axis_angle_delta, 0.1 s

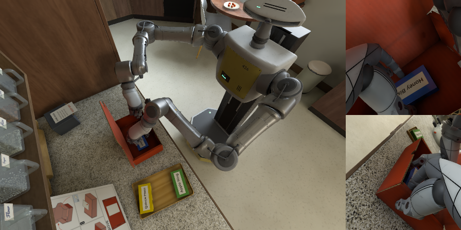R 661 -145 950, 28 1 -96, 2 100 2, 0, tips 18 49 133, 17 68 135, 7 48 67, -11 46 60. L 706 -20 926, 0 1 -100, -100 6 0, 38, tips 12 -13 134, 16 -88 135, 7 -47 70, -11 -45 63. Base. Camera 732 325 1647, -29 -44 -85, -84 55 0

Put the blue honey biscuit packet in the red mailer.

right position: 0.0 0.0 0.0; rotation: -0.94 0.33 -0.04 0.1; thumb: 0.1 3.3 -1.9; index: 0.5 -3.4 -1.6; middle: 0.0 0.0 0.0; ring: 0.0 0.0 0.0
left position: 0.0 0.1 2.4; gripper: 3.9; thumb: 0.0 0.0 0.0; index: 0.0 -0.2 0.0; middle: 0.0 0.1 0.8; ring: 0.0 0.1 0.6
base: 0.0 0.0 0.0
